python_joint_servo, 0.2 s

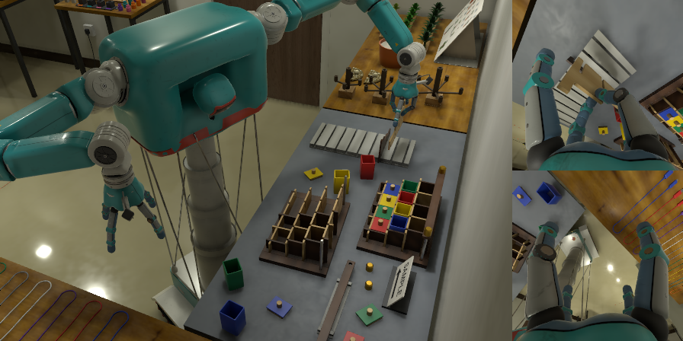R joints 34 86 -23 128 -85 98 26, 328 -384 330, -1 -1 -100, -91 -41 1, 126, tips 0 -73 123, 72 0 123, 0 72 123, -72 0 123. L joints 56 100 -96 90 -73 49 17, 310 629 159, -1 -1 -100, 92 38 -1, 0, tips 0 4 121, 77 0 121, 0 -7 122, -79 0 120. Torso joints 529. Base. Camera 1079 -621 1045, -62 48 -62, 65 76 -5
right.servo_j([0.600, 1.505, -0.400, 2.236, -1.475, 1.719, 0.446])
right.gripper.move(0.126)
right.move_thumb(0.000, -0.073, 0.123)
right.move_index(0.072, 0.000, 0.123)
right.move_middle(0.000, 0.072, 0.123)
right.move_ring(-0.072, 0.000, 0.123)
left.servo_j([0.975, 1.743, -1.683, 1.578, -1.268, 0.862, 0.304])
left.gripper.move(0.000)
left.move_thumb(0.000, 0.004, 0.121)
left.move_index(0.077, 0.000, 0.121)
left.move_middle(0.000, -0.007, 0.122)
left.move_ring(-0.079, 0.000, 0.120)
torso.move(0.529)
base.move(0.000, 0.000, 0.000)

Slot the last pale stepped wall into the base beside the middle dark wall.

right.servo_j([0.600, 1.504, -0.400, 2.235, -1.476, 1.719, 0.446])
left.servo_j([1.040, 1.789, -1.635, 1.728, -1.351, 0.953, 0.340])
left.move_thumb(0.000, -0.022, 0.098)
left.move_index(0.076, 0.000, 0.121)
left.move_middle(0.000, 0.030, 0.083)
left.move_ring(-0.078, 0.000, 0.121)
